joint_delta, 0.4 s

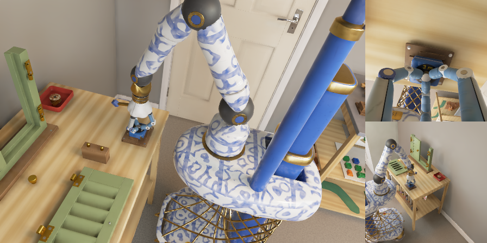R joints -13 24 -23 133 22 26 83, 390 -42 42, 1 0 -100, -36 -93 -1, 15, tips 0 -16 132, 14 7 131, -13 7 132. Torso joints 496. Base. Camera 192 709 823, 3 -73 -68, -97 -17 14

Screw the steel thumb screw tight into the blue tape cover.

R376530362503630526922486t500506497i491495494m508495494 B500500500
